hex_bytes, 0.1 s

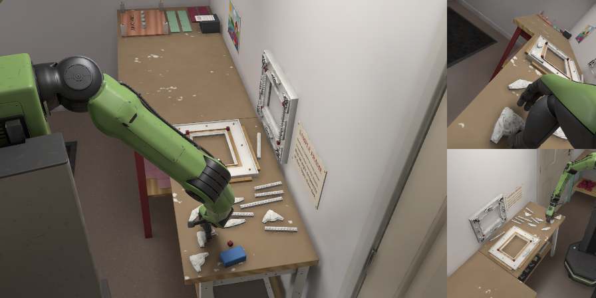R -19 1133 928, -1 100 -2, -21 2 98, 52, tips 15 13 125, 24 80 126, 6 80 126, -10 40 66. Base. Camera 1171, 2 64 77, 100 -3 0

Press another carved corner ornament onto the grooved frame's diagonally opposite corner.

800800800800800800756800800800800800800800800800800800800800800800
